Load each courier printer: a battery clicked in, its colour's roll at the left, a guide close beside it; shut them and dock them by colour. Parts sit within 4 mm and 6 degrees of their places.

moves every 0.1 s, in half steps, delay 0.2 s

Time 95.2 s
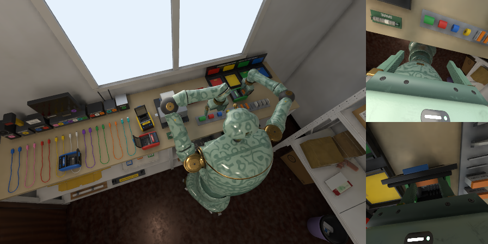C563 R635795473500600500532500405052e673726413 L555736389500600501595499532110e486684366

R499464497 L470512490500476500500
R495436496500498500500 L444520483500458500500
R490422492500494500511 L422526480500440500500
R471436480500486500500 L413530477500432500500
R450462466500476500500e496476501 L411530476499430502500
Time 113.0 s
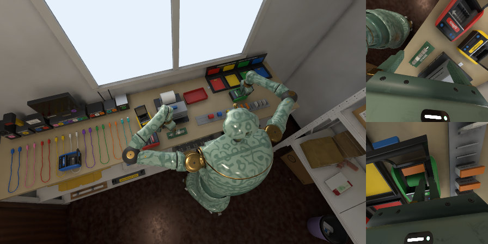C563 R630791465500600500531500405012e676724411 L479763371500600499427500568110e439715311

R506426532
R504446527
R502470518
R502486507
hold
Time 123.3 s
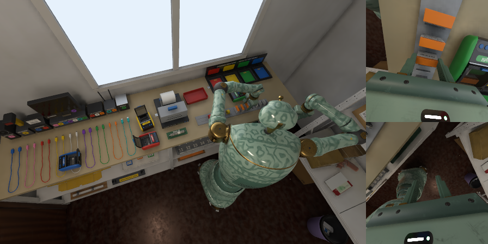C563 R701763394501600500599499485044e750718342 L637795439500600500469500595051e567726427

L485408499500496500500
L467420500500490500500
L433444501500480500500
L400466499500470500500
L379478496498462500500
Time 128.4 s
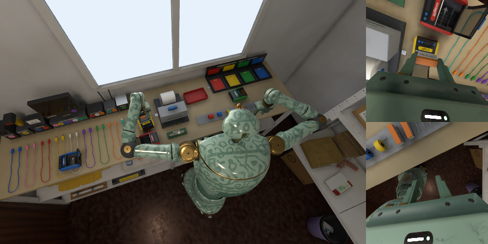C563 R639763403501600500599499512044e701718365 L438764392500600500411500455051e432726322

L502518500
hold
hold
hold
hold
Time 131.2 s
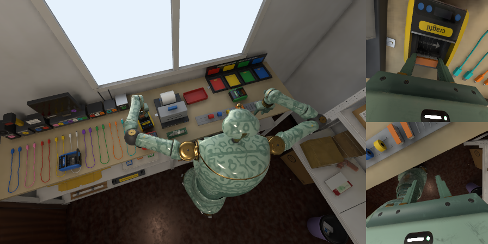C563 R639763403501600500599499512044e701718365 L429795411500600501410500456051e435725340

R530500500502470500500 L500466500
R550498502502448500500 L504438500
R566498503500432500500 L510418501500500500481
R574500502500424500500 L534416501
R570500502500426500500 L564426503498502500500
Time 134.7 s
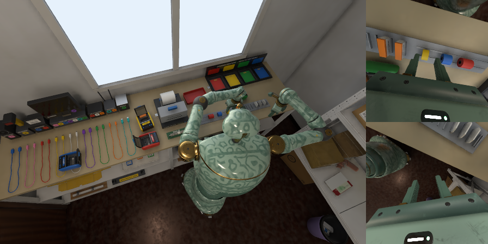C563 R663763404500600500557500582044e707724349 L598785424499600500405499469038e532723396

hold
hold
L497516510
L496534520
L499544516
L499542508
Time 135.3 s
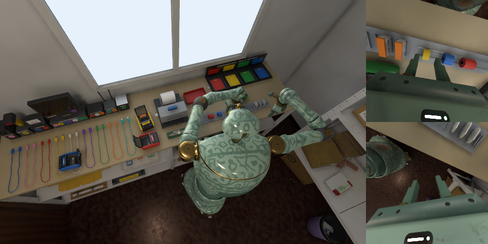C563 R663763404500600500557500582044e707724349 L598788426500600500405500469038e532724396

L500530500
L500514500
L500504500
hold
hold
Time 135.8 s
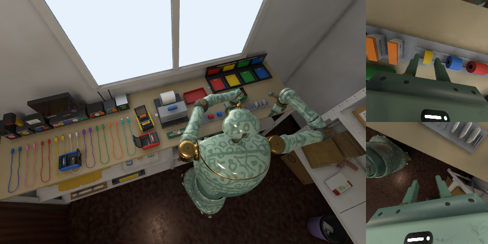C563 R663763404500600500557500582044e707724349 L598796427500600500405500469038e534730396

L498498500500500500475
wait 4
L500498498500500500493
L500498498500500500504
hold
hold
hold
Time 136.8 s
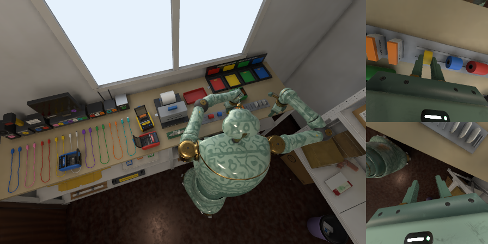C563 R663763404500600500557500582044e707724349 L598796427500600500405500469020e533730396

hold
L500484500
L500466500
L498438498
L496416498
L488408497
L472414494
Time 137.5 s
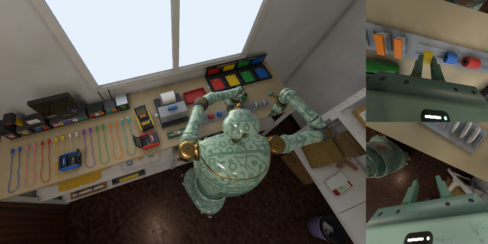C563 R663763404500600500557500582044e707724349 L598786427500600500405500469020e533726396

L439436485
L409456478498498500500
L388468475498496500500e381484508
L380472472
L376474472498496502500
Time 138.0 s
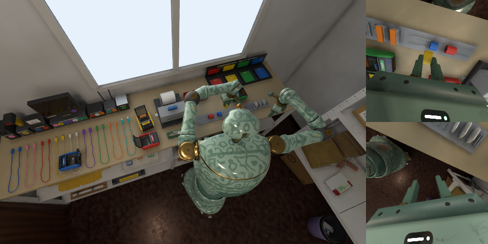C563 R663763404500600500557500582044e707724349 L583768424501600501405501468020e518713398

L376474472
L376474472498496502500
L378474472
L378474472500496502500
L378474472
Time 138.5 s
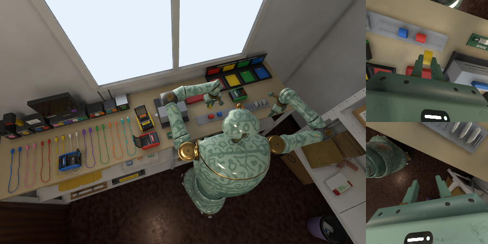C563 R663763404500600500557500582044e707724349 L550761417501600500406501465020e485709393

L378474472498496500500
L378476472
L376476472498496502500
L376478474
L376486474500496502500
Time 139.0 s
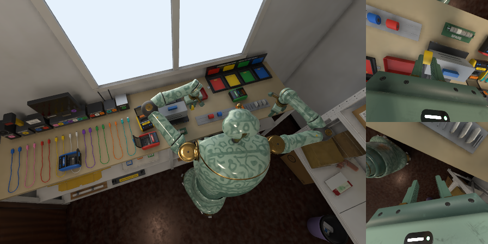C563 R663763404500600500557500582044e707724349 L518754410501600501407501463020e458706375

L374494471
L374498471500496502500
L376500474
L376508474498496502500
L376518474
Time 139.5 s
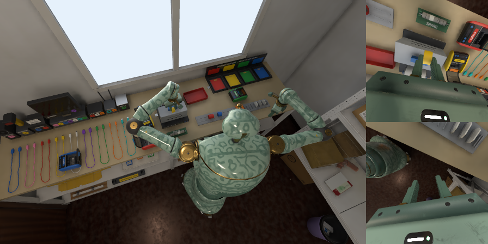C563 R663763404500600500557500582044e707724349 L485751402501600501408501460020e440710350

L380532474500496502500
L384546474
L394564477500498502500
L403578480500498502500
L413580483500498502500
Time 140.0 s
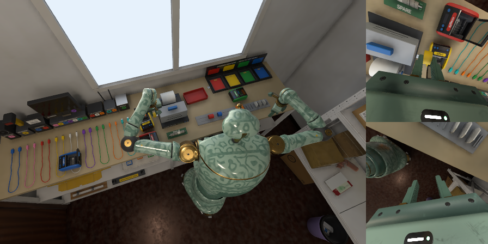C563 R663763404500600500557500582044e707724349 L453759395501600501410501457020e433721329

L425574484500498502500
L447554488500498502500
L467532491
L484514497
hold
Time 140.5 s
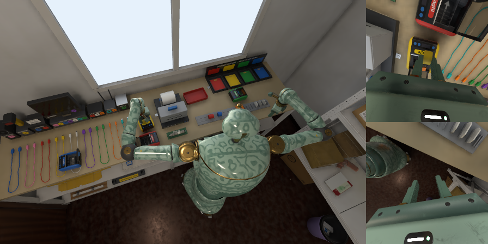C563 R663763404500600500557500582044e707724349 L434777391500600500410500456020e432728319

hold
L500500498
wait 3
L491504517
L483510535
L478516546
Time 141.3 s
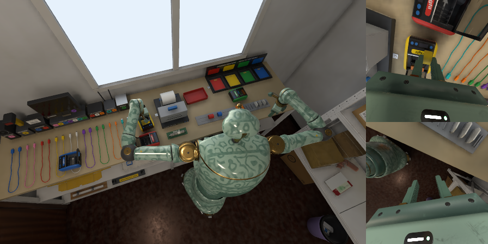C563 R663763404500600500557500582044e707724349 L433778391500600500410500456020e432729319

L476524548
L483540533
L493554513e501498516
L498554502e499502508
L500546500e500502504
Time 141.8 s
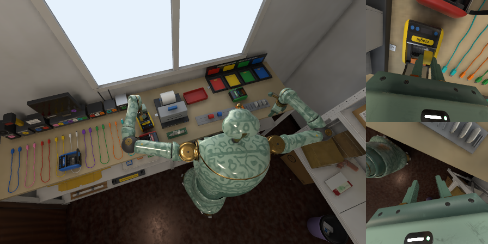C563 R663763404500600500557500582044e707724349 L428784402500600499410500456020e433725330

L502534500
L500520500
L500510498
L500502498500498498500
hold
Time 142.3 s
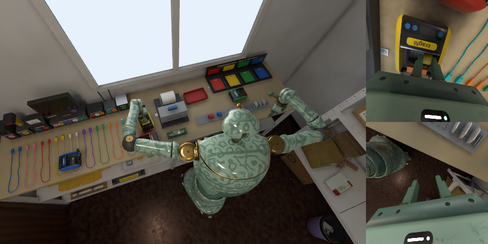C563 R663763404500600500557500582044e707724349 L428795402499600500410500456020e433726331

L500498498500500500500
hold
hold
L500500500500500500510
L500500500500500500503
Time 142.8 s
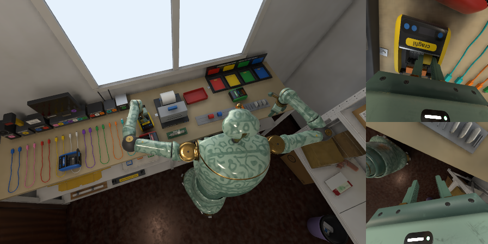C563 R663763404500600500557500582044e707724349 L428796402500600500411500455020e433726331

R500500500500498500480 L500496500
R501502508500486500500 L500482500
R507508517500472500500 L500464500
R510514529500452502500 L504434498500504500500
R513518539502434502500 L510412497500510500500
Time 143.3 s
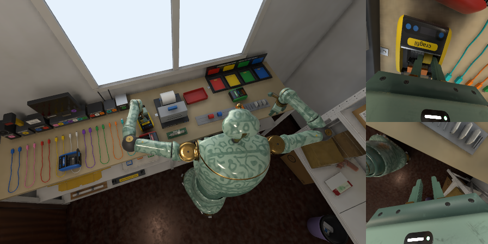C563 R663763405501600500554500584024e707724350 L428794402500600500411500455023e433726331

R514520545502424500500 L533410493500528500500
R514522547502422500500 L559420487500550500500
R514522549502422500500 L578430484498566500500
R516520549502420500500 L588438481498576500500
R516520549502420500500 L594454480498580500500
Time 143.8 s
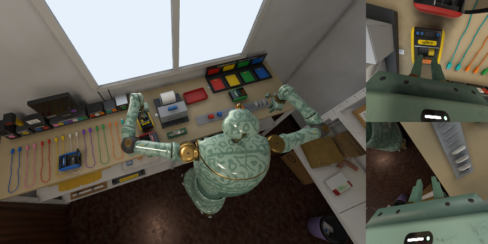C563 R665768414500600500505500600024e705725355 L433776401500600501405500469023e433724328

R516522547502422498500e487502531 L594470480500580500500
R514522547502422498500 L594484480498580498500
R514520547502420500500 L594492480498580498500
R516522549502420500500 L594498482498580498500e508476523
R516522549502422500500 L592498482500580498500
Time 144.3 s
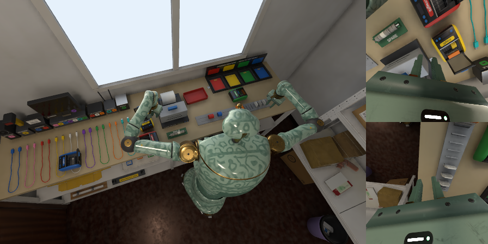C563 R670775429500600499431501573024e702727364 L459763396499600500410499544023e433721330

R514520547502422500500 L592498480500580498500
R514520547502422500500 L586500479498574498500
R514520545502426500500 L570498484498558498500
R513518541502434500500 L547500490498540498500
R508512529502452500500 L525500492500522498500
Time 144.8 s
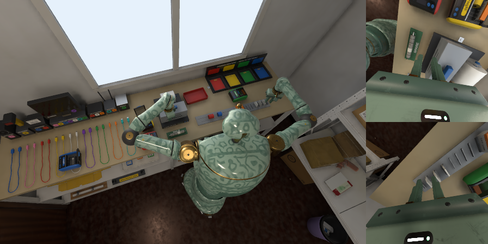C563 R674781442500600499400500507024e697731373 L483763391499600500462499592023e435715338

R505506516502472500500 L508500497500508498500
R501502506502488500500
hold
R500498500
hold
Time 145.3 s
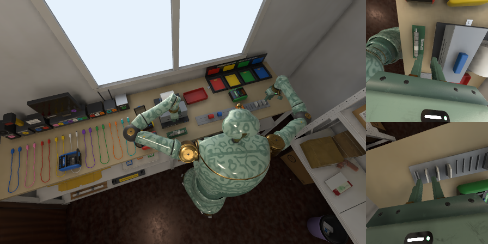C563 R676784448500600500405499470024e694734378 L489763390500600500480500598023e436713341

hold
hold
R500516506
R499532514
R497540512
R500540506
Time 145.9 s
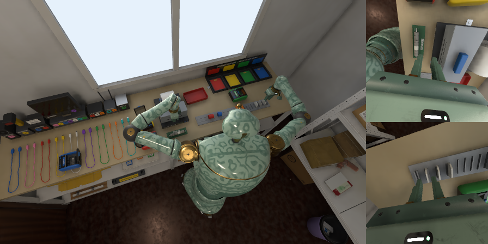C563 R676786449500600500405500470024e693735378 L489763390500600500480500598023e436713341

R500526500
R500512498
hold
R500500500
R500500500500500500476
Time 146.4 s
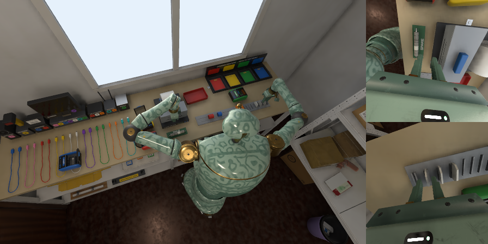C563 R675793451500600500405500470024e692738379 L489763390500600500480500598023e436713341

Re500494502
hold
hold
hold
hold
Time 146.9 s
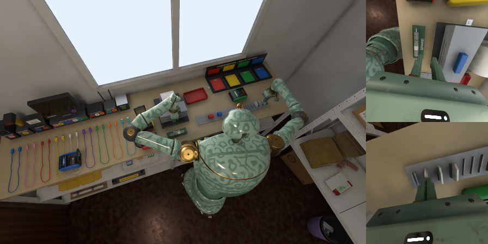C563 R675794451500600500405500470003e692737380 L489763390500600500480500598023e436713341

R500484498
R500466498
R500442500
R498422498
R499410490500502500500
R498410480500506498500
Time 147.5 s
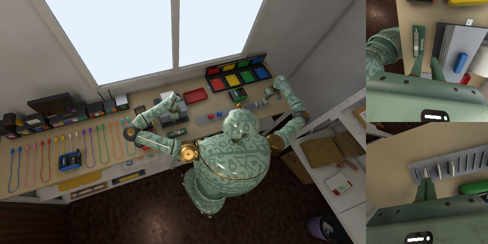C563 R675787451500600500405500470003e692735379 L489763390500600500480500598023e436713341

R498428452500516500500
R496450421498526500500
R496462397498532500500
R493468385498536502500
R492470381498540502500
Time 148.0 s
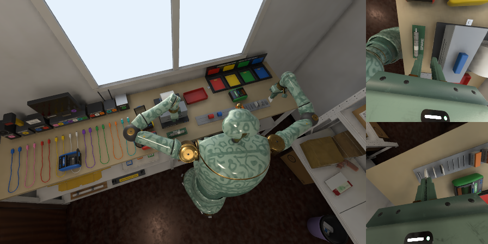C563 R675766438501600501401501484003e697727372 L489763390500600500480500598023e436713341

R494472381496540502500
R493474385496538502500
R493474393498536500500
R495480415498528500500
R497486442496520502500
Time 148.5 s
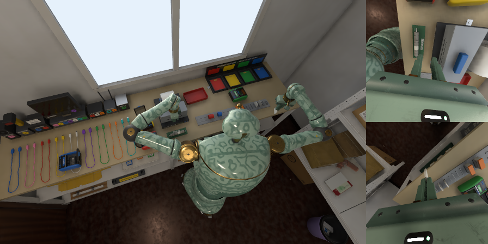C563 R673758408500600501402500519003e707725349 L489763390500600500480500598023e436713341

R498494470
hold
R500500498500500500500
hold
hold
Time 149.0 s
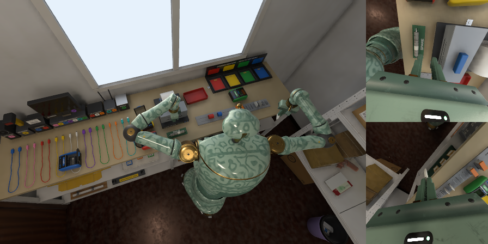C563 R673755397500600500405500531003e709725339 L489763390500600500480500598023e436713341

B499506504
B498516511
B496527520
R492496499500500498500 B495536527
B494543532
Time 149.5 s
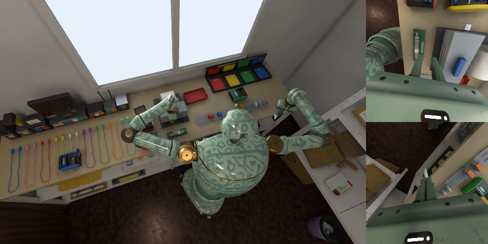C563 R667755399499600500404499529003e705725340 L484762388500600500478500598023e433713339

B492549536
B492551538
B492551538
B492548535
B493543531
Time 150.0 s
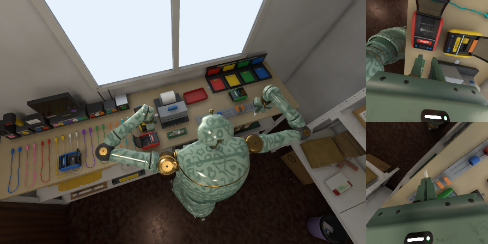C563 R629755403500600500401500516003e677725350 L449763368500600500466500594023e406713315

B495535526
B497526520
B498515512
B499507505
B501510508
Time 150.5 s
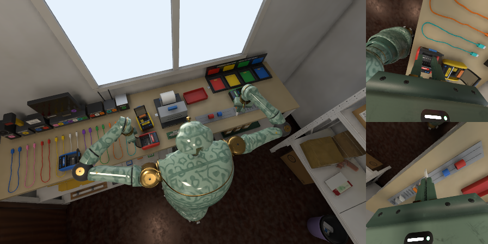C563 R601755403500600500400500507003e650725356 L425763352500600500457500590023e385713291

B503522517
B504536527
B505548534
B506554539
B506557542
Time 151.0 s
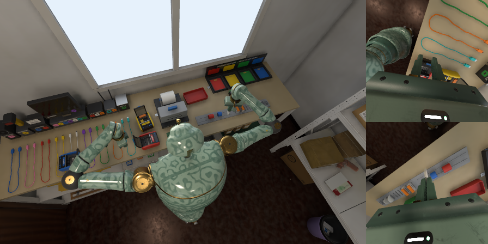C563 R581755405500600500400500500003e637725360 L409763342500600500451500587023e376713281

B506558543
R499498497 B505554540
B505547535
B504537527
B503525518
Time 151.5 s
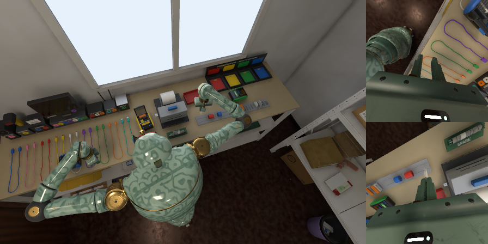C563 R532755404500600500401500485003e595725368 L372763315501600500438500579023e349713250

B501511509
B503508507
B507516513
B512530524
B516543534
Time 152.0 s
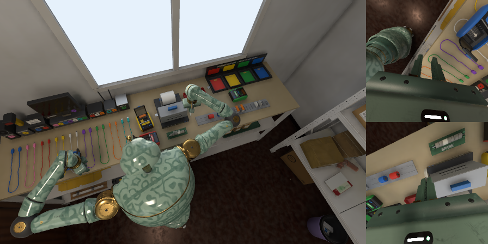C563 R517755402499600500402499479003e578725370 L362762305500600500434500575023e340713236

B520551540
B521555544
B521556545
B520553542
B518547537
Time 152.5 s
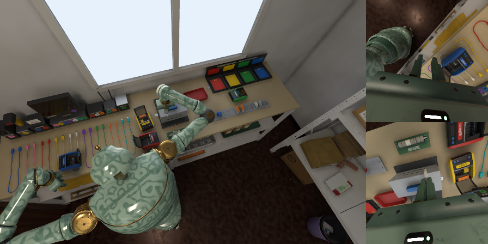C563 R477755400500600500406500467003e541725375 L335763284500600500425500567023e322713213

B514537529
B509524519
B504511509
hold
hold
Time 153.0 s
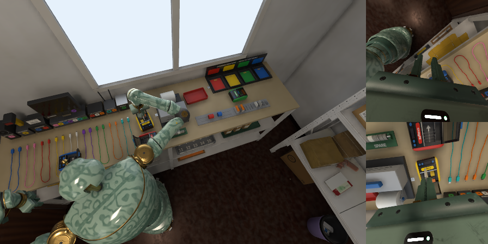C563 R436755392500600500410501456003e504725376 L310763259500600500418500557023e307713188

hold
hold
hold
hold
R500522500
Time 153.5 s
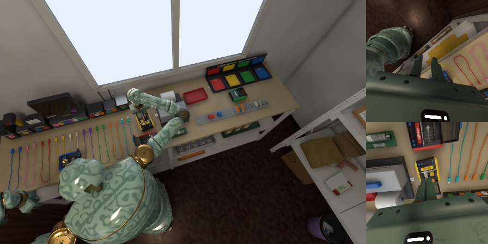C563 R437755392500600500410500456003e504725376 L311763259500600500418500557023e307713187

R499548498
R499574498
R500588500
R500570500
R500542500
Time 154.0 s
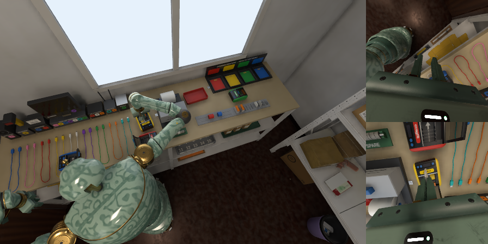C563 R436765392500600500410500456003e505726374 L311763259500600500418500557023e307713187

R500520500
hold
hold
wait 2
R489504520
R479512542
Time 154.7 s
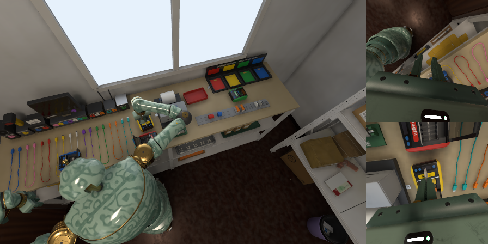C563 R436776393500600500410500455003e507727373 L311763259500600500418500557023e307713187

R477520552
R478524548500502500500
R487534530
R495542510
R497532500
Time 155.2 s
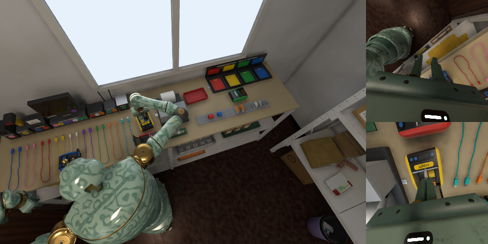C563 R432780402500600499410500456003e500727378 L311763259500600500418500557023e307713187

R497522497
R499524498
R499530498
R500520500
hold
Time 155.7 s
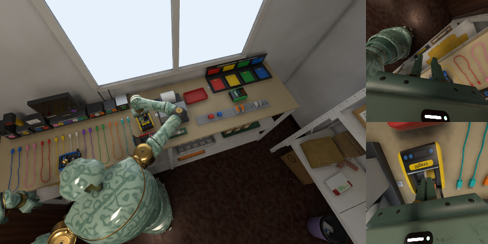C563 R431789404500600500410500456003e499728379 L311763259500600500418500557023e307713187

R502504499
hold
R502504499
R500512500
R500520500
R500518500
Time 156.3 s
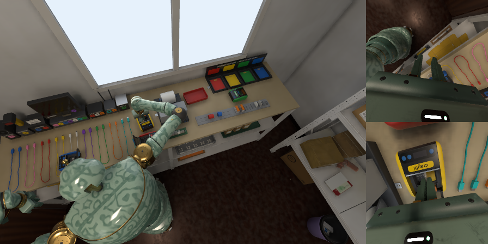C563 R431791404500600500410500456003e499728379 L311763259500600500418500557023e307713187

R502510499500500500510
R502506499500500500509
hold
hold
R500500500
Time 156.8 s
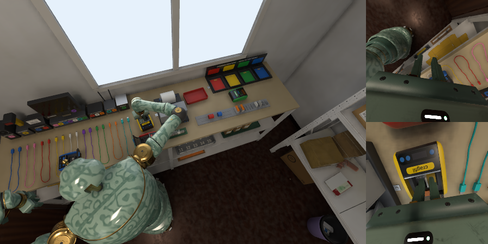C563 R430794403500600500410500456012e499729380 L311763259500600500418500557023e307713187

R500488500
R501474502
R504450499
R506432498500500500532
R507422496
R510424496
